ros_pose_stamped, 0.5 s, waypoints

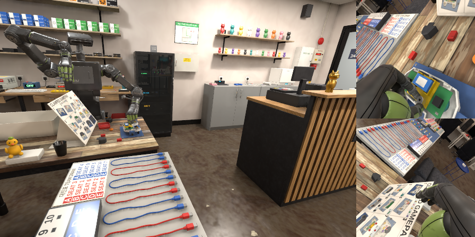R 424 -44 1106, 0 0 -100, 100 0 0, 96, tips 15 -12 123, 21 106 124, 4 106 125, -13 107 122, -28 104 102. L 565 313 804, -2 1 -100, -85 52 2, 0, tips 14 -38 123, 16 -60 124, 6 -44 68, -10 -41 61, -21 -40 55. Base. Camera 1747 137 1244, -86 40 -32, 41 91 4
right_pose: {position: {x: 0.4244, y: -0.0437, z: 1.1064}, orientation: {x: 0.707, y: 0.707, z: -0.001, w: 0.000}}
right_gripper: {position: 0.0960}
right_thumb: {thumb_x: 0.0150, thumb_y: -0.0120, thumb_z: 0.1231}
right_index: {index_x: 0.0211, index_y: 0.1056, index_z: 0.1242}
right_middle: {middle_x: 0.0040, middle_y: 0.1063, middle_z: 0.1253}
right_ring: {ring_x: -0.0125, ring_y: 0.1067, ring_z: 0.1216}
right_little: {little_x: -0.0281, little_y: 0.1044, little_z: 0.1022}
left_pose: {position: {x: 0.5646, y: 0.3132, z: 0.8037}, orientation: {x: 0.488, y: -0.873, z: -0.010, w: 0.004}}
left_gripper: {position: 0.0000}
left_thumb: {thumb_x: 0.0138, thumb_y: -0.0383, thumb_z: 0.1228}
left_index: {index_x: 0.0163, index_y: -0.0599, index_z: 0.1239}
left_middle: {middle_x: 0.0065, middle_y: -0.0437, middle_z: 0.0680}
left_ring: {ring_x: -0.0097, ring_y: -0.0407, ring_z: 0.0606}
left_little: {little_x: -0.0211, little_y: -0.0396, little_z: 0.0552}
base: {forward: 0.0000, left: 0.0000, turn_left: 0.000}

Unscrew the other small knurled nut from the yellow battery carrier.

right_pose: {position: {x: 0.4239, y: -0.0443, z: 1.1065}, orientation: {x: 0.707, y: 0.707, z: -0.001, w: 0.000}}
left_pose: {position: {x: 0.5622, y: 0.3118, z: 0.8054}, orientation: {x: 0.815, y: -0.579, z: -0.002, w: 0.001}}
left_thumb: {thumb_x: 0.0150, thumb_y: -0.0435, thumb_z: 0.1219}
left_index: {index_x: 0.0168, index_y: -0.0558, index_z: 0.1229}
left_middle: {middle_x: 0.0066, middle_y: -0.0437, middle_z: 0.0652}
left_ring: {ring_x: -0.0097, ring_y: -0.0411, ring_z: 0.0578}
left_little: {little_x: -0.0212, little_y: -0.0407, little_z: 0.0520}
